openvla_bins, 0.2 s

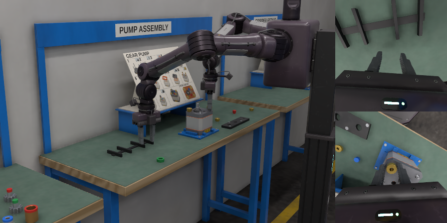R 198 -27 1922, -1 97 26, -13 25 -96, 30. L -86 118 1687, 0 97 26, 79 -15 59, 43. Base. Camera 1444, 1 -97 -26

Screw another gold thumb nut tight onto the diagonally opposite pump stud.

128 128 128 128 125 127 92 128 128 128 128 128 128 100 128 128 128
